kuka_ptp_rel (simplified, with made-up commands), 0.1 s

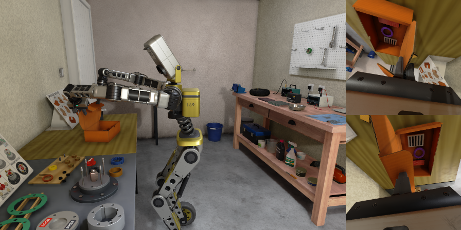R joints 103 20 -85 69 -79 84 -41, 557 -46 226, 17 27 -95, -98 -1 -18, 0. L joints 102 22 -108 46 -35 76 -74, 599 90 183, -1 -64 -77, 100 -1 -1, 3. Torso joints 387. Base. Camera -21 1435 514, 5 -97 -24, -100 -4 -1

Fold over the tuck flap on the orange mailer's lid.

R: PTP_REL {A1 1.04, A2 0.97, A3 0.69, A4 -2.50, A5 0.99, A6 2.33, A7 -3.07}
R: GRIP(0.2)
L: PTP_REL {A1 -0.07, A2 0.04, A3 0.03, A4 -0.12, A5 0.03, A6 0.08, A7 -0.12}
L: GRIP(0.0)
